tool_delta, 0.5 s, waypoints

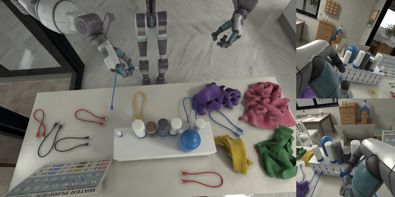R -107 594 435, 61 79 2, 3 1 -100, 0, tips 24 44 133, 27 72 136, 9 56 79. L 314 613 600, -77 56 -29, -23 18 96, 12, tips 24 -36 133, 26 -81 135, 9 -55 93. Base. Camera 970, -5 90 43, 100 5 0

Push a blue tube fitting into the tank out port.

R578497571504490493500t503509496i502489494m500500499 L500500500500500500501t499500500i500500500m500500500
